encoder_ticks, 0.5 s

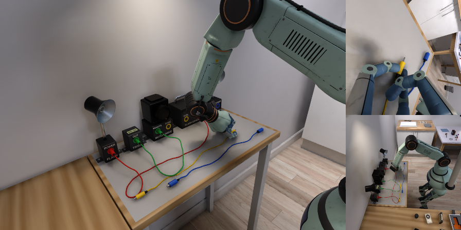R joints -4 47 101 123 -57 33, 437 -145 14, -15 -71 -69, -92 -16 37, 14, tips 0 -17 138, -18 -11 95, -6 4 145. Torso joints 279. Base. Camera -32 488 494, 73 -51 -46, -60 -80 -6
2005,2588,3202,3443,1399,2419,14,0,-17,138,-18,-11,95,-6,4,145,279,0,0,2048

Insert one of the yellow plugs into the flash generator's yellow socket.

1990,2531,3228,3431,1386,2380,0,0,-3,131,-17,-11,95,-1,-9,140,279,0,0,2048
